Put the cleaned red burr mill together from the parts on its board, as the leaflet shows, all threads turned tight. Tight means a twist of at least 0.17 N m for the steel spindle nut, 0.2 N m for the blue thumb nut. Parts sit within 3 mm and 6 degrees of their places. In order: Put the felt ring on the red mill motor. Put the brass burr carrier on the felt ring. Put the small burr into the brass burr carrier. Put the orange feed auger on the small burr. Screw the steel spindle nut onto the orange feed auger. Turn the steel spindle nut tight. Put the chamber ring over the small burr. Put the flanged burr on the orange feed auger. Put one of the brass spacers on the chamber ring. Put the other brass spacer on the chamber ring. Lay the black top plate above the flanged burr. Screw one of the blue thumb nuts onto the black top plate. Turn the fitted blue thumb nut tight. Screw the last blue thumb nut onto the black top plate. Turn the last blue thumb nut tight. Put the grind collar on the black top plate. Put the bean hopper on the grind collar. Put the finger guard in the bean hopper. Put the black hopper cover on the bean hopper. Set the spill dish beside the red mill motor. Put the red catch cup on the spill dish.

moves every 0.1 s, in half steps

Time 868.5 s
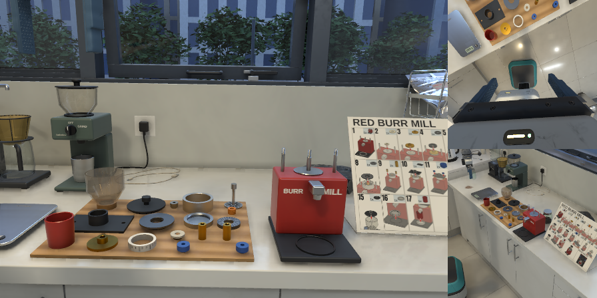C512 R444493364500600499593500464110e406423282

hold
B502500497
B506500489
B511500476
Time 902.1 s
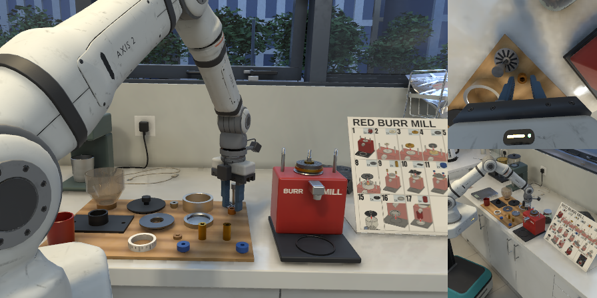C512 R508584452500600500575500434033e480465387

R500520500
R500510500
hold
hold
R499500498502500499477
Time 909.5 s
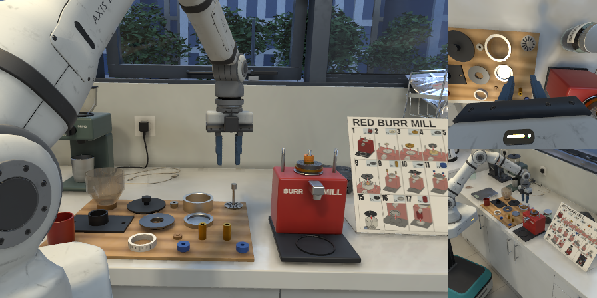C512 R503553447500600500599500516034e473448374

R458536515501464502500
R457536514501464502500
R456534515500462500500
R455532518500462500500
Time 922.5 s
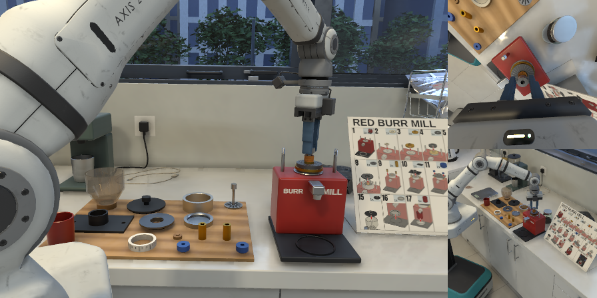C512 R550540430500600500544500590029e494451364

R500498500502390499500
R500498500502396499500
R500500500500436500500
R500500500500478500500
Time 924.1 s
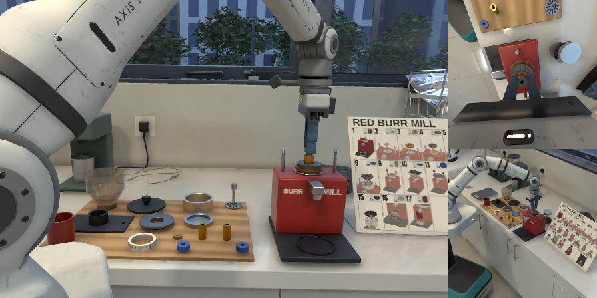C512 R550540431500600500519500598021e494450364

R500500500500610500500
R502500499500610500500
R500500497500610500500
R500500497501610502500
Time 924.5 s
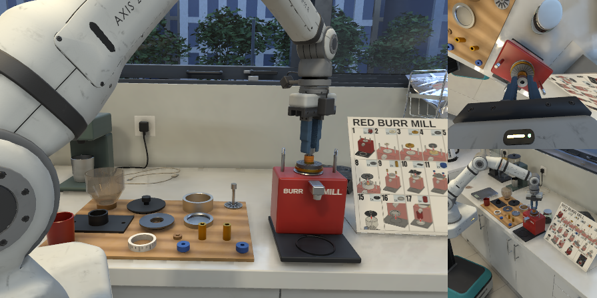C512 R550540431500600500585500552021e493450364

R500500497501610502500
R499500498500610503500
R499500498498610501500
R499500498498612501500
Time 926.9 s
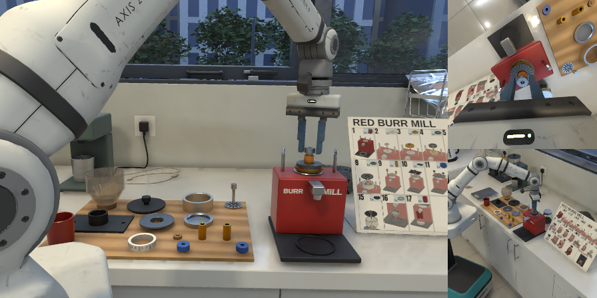C512 R550540430500600500407500537029e494451364

R499498498500412500500
R500498500500392500500
R500500500500390500500
R500500500500390500500
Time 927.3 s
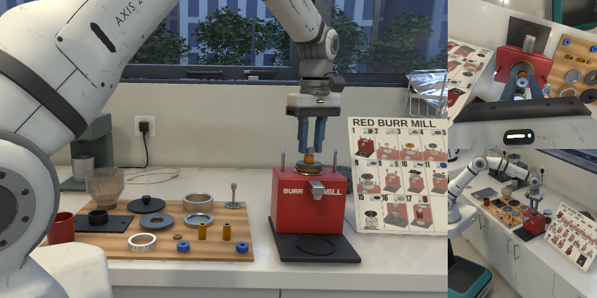C512 R550540430499600500408499460029e494451364

R500500500502390499500
R500500500502390499500
R500500500499390498500
R500498500499390498500
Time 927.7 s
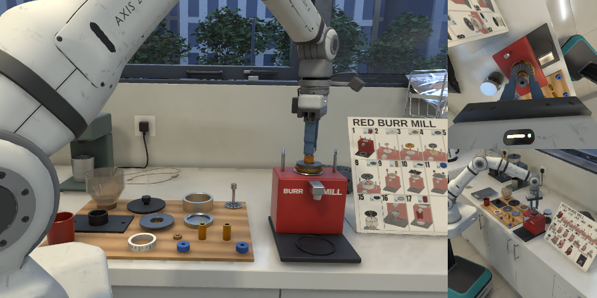C512 R550540430500600500467500405029e494451364

R500498500500390500500
R499500498500390500500
R500500500500390500500
R498500501499388498500
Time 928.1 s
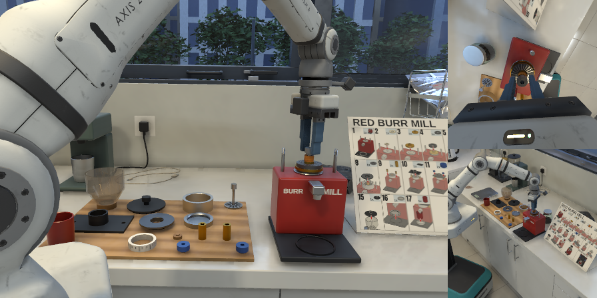C512 R550540431500600500548500412029e494451364

R500500500499388498500
R499500498500390500500
R500500500500390500500
R500498500500390500500
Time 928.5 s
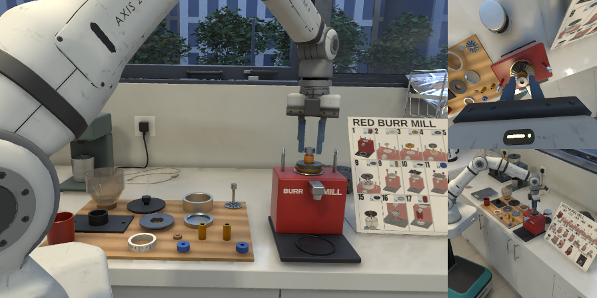C512 R550540430500600500597500477029e494451364

R500498500500390500500
R500500500500390500500
R500500500500390497500
R500500500500390497500
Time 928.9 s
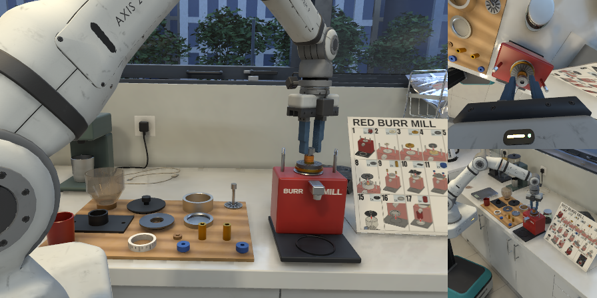C512 R550540431500600500583500556029e494451364

R499498498500390500500
R500500500500390500500
R500500500500390500500
R499500498499390498500
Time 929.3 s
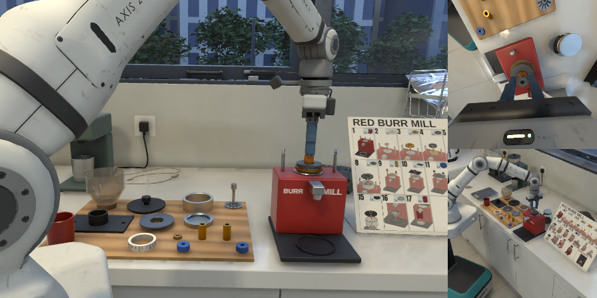C512 R550540430500600500515500599029e494451364

R500500500502398499500
R500498500500436500500
R500498500500476500500
hold
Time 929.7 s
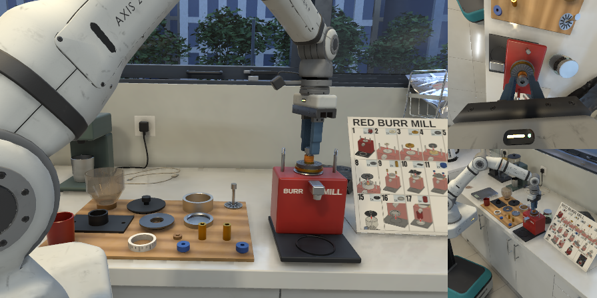C512 R550540431500600500475500597029e494451364

R500500500500500500483
hold
hold
hold
hold
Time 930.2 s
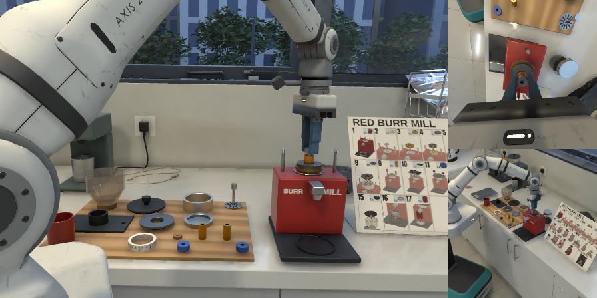C512 R550540431500600500475500597022e494451364

hold
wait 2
R499500498500548500500
R499500498500594500500
R499500498500608500500
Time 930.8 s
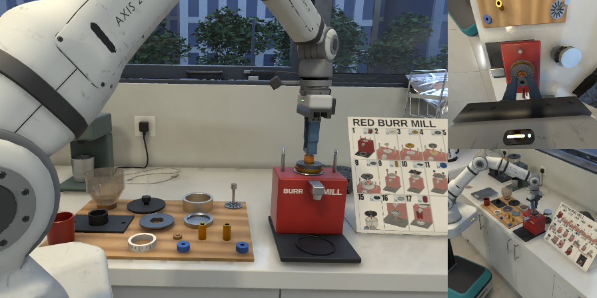C512 R550540431500600500509500600022e494451364

R499500498500610500500
R499500498501610502500
R499500498501610502500
R499500498500610500500
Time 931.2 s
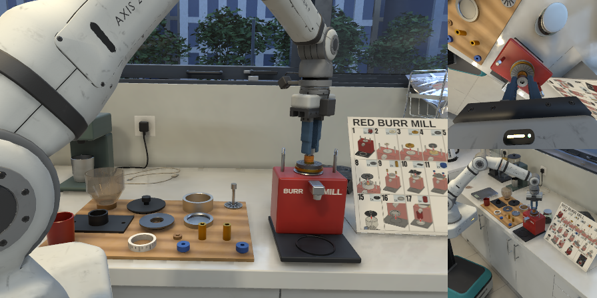C512 R550540430500600500580500560022e494450364

R500500500500610500500
R500500500501610502500
R500500500501610502500
R500500500500610500500
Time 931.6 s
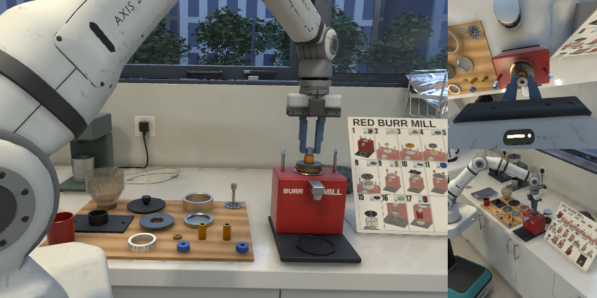C512 R550540430500600500598500482022e494450364

R500500500500612503500
R500500500501612502500
R500500500500610500500
R500500500500610500500
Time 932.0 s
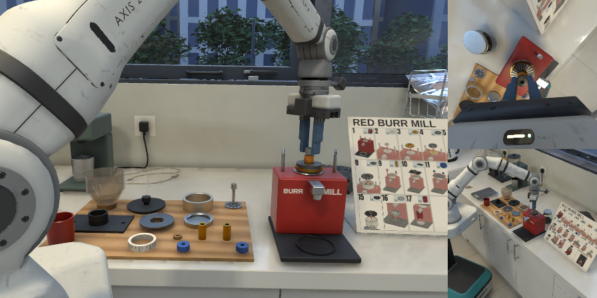C512 R550540430500600500553500415022e494451364

R500500500501610502500
R500500500501610502500
R500500500501610502500
R502500499500610500500
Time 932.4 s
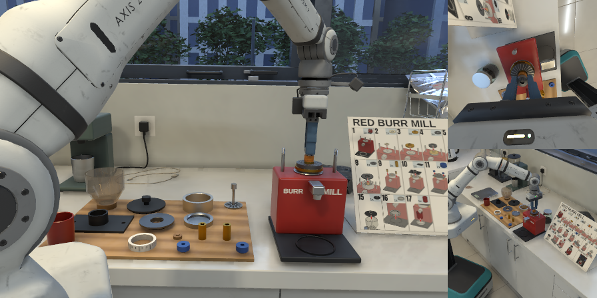C512 R550540431500600500473500404022e494451364

R502500499500610500500
R502500499500610500500
R500500497500610500500
R500500497501610502500
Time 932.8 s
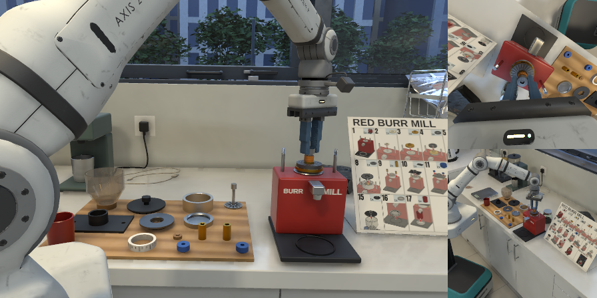C512 R550540431500600500411500455022e494451364

R500500497501612502500
R500500497500612500500
R500500497498602501510
R499500498498564501507
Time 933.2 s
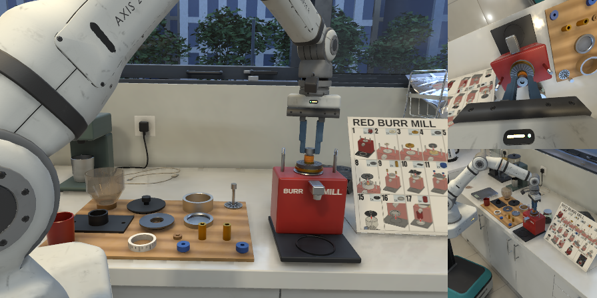C512 R550541431500600500406500534023e494451364

hold
hold
R500498500500492500500
R500498500500454500500
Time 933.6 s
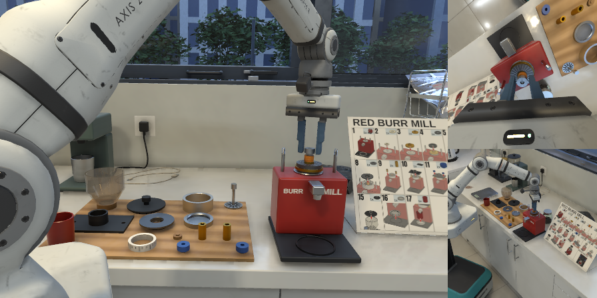C512 R550541430500600500409500541029e494451364

R500500500500412500500
R500500500502394499500
R500500500502390499500
R499498498499390498500
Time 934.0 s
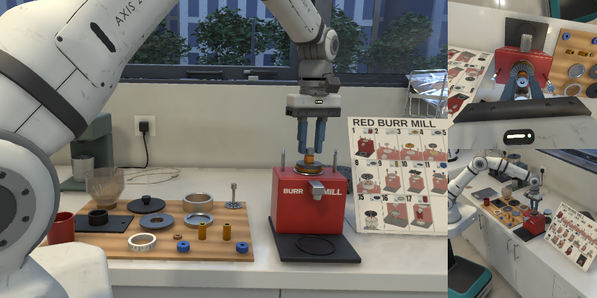C512 R550540430500600500405500470029e494451364

R500500500499390498500
R500500500500390500500
R500500500500390500500
R500500500500390500500
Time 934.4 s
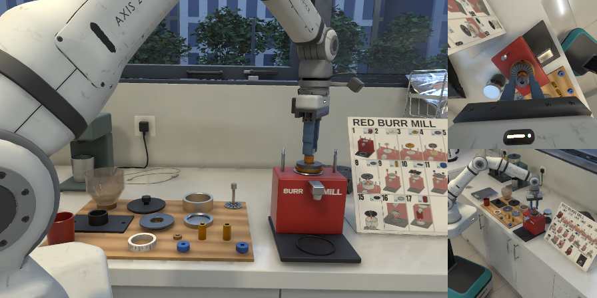C512 R550541430500600500458500409029e494451364

R500500500500390500500
R499500498500390500500
R499498498499390498500
R500498500499390498500
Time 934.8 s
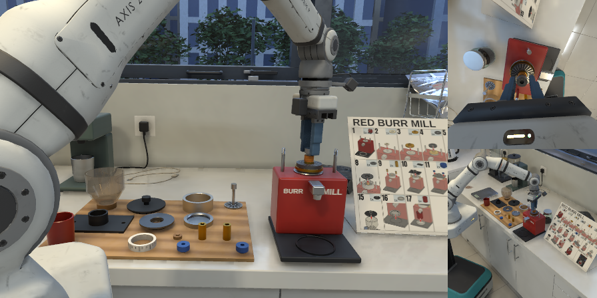C512 R550541430500600500539500408029e494451364

R500500500500388500500
R500500500500390500500
R500500500500390500500
R500498500500390500500
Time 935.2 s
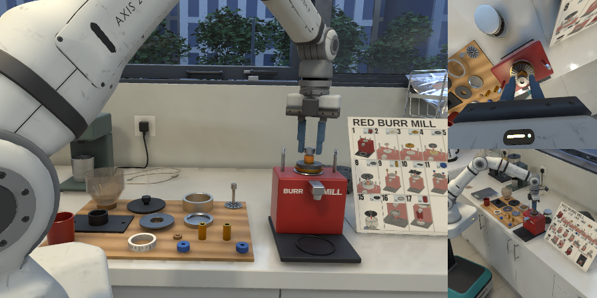C512 R550540430500600500594500467029e494451364

R500500500500390500500
R500500500500390497500
R500500500500390497500
R499498498500390500500
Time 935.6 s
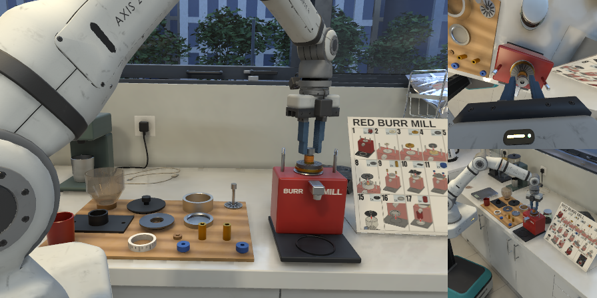C512 R550541430500600500588500547029e494451364

R500500500500390500500
R500500500500390500500
R500500500499390498500
R500500500500390497500
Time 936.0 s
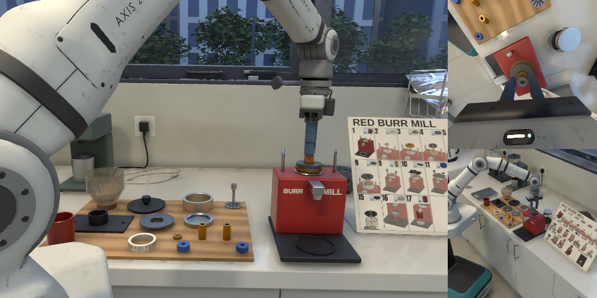C512 R550541430500600500525500597029e494451365

R500500500500396500500
R499498498500434500500
hold
hold
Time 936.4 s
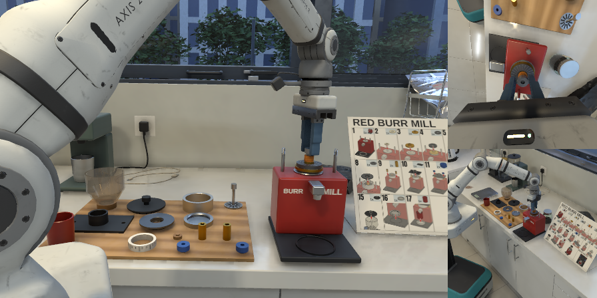C512 R550541430500600500475500597029e494451364

R500500500500500500483
hold
hold
hold
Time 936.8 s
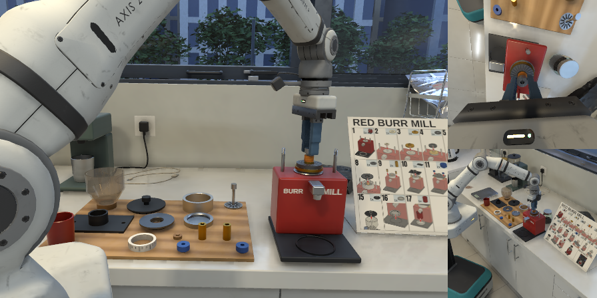C512 R550541431500600500475500597023e494451364

hold
hold
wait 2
R499498498500546500500
R499498498500594500500
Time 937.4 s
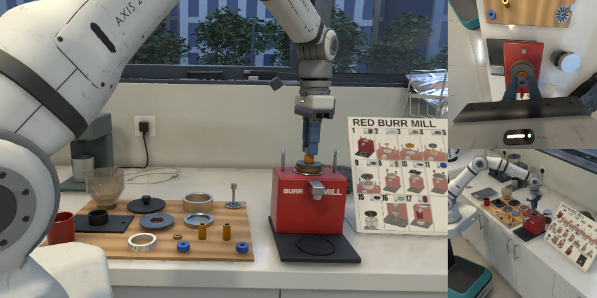C512 R550541431500600500499500600022e494451364

R499498498501610502500
R499498498501610502500
R499498498501610502500
R499498498500610500500
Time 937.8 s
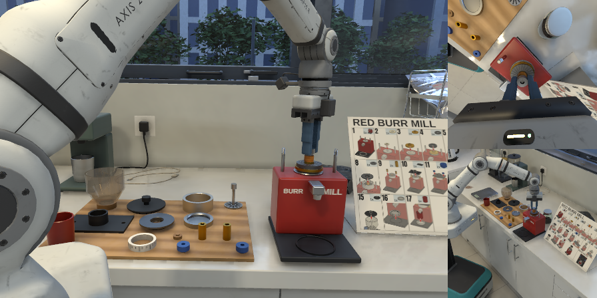C512 R550541431500600500573500568022e494451364

R499498498500610500500
R499498498501610502500
R499498498501610502500
R499498498500610500500
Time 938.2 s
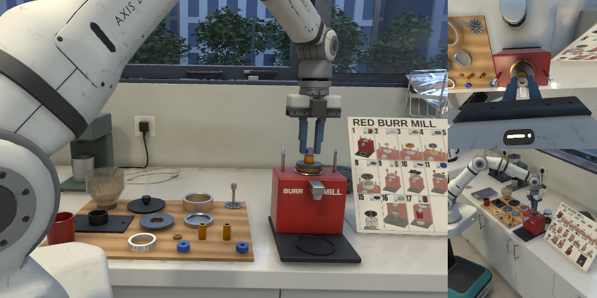C512 R550541431500600500600500492022e494450364

R499498498498610501500
R499498498500610503500
R500498500501610502500
R500498500501612502500
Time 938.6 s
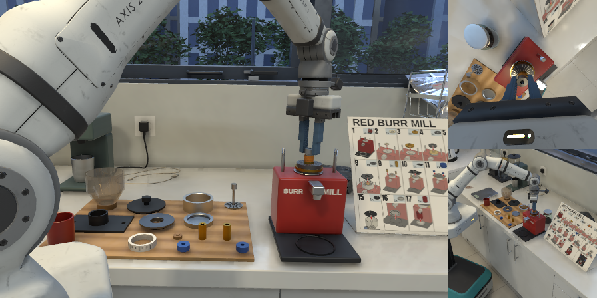C512 R550541431500600500562500421022e494451364

R500498500501612502500
R500498500501610502500
R500498500501610502500
R499498498501610502500
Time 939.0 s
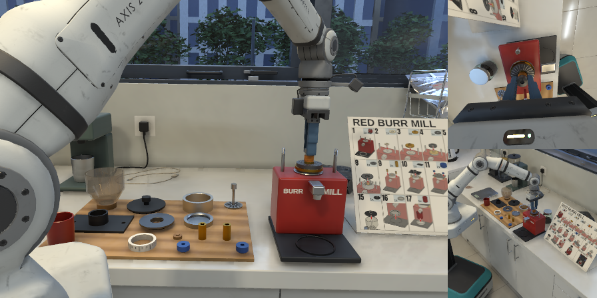C512 R550541431500600500483500401022e494451365

R499498498500610500500
R499498498500610500500
R499498498500610500500
R499498498500610500500
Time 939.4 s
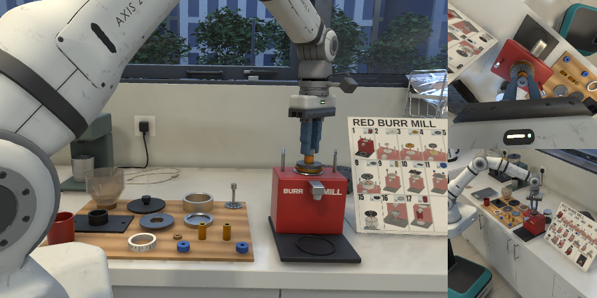C512 R550541431500600500416500446022e494451365

R499498498501610502500
R499498498501610502500
R499498498500612500500
R499498498500604500510
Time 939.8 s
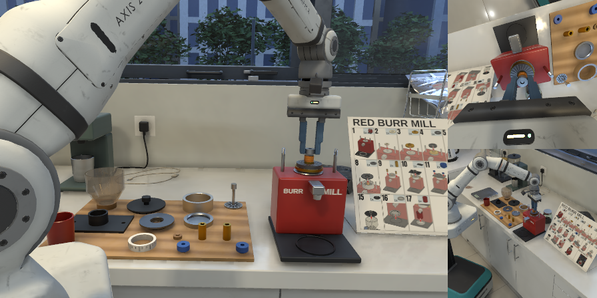C512 R550541431500600500403500526022e494451364

R499498498500564500507
R499498498500522500500
hold
R500500500500492500500
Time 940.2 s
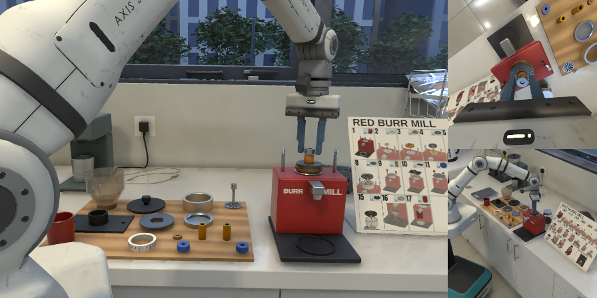C512 R550541430500600500410500543029e494450364

R500500500500454500500
R500500500500412500500
R500500500500394500500
R500500500499390498500
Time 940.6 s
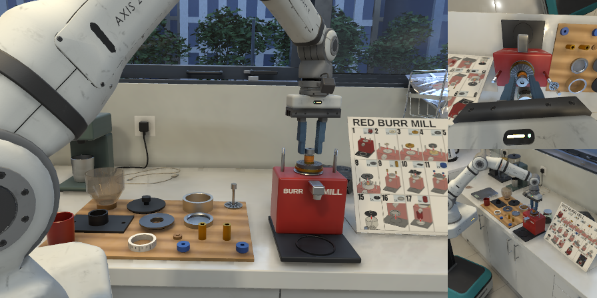C512 R550541430500600500402500480029e494451364

R500500500499390498500
R500500500500390500500
R500500500500390500500
R500500500500390500500
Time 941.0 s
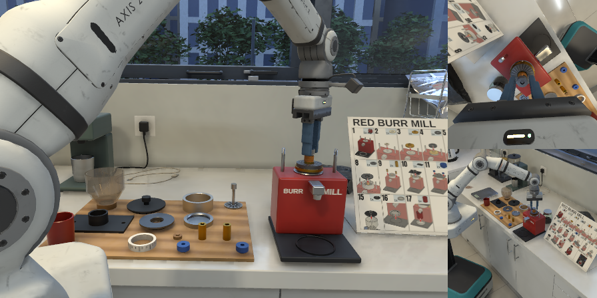C512 R550541430500600500449500414029e494451364

R499498498500388500500
R500498500500390500500
R500500500500390500500
R500500500499390498500
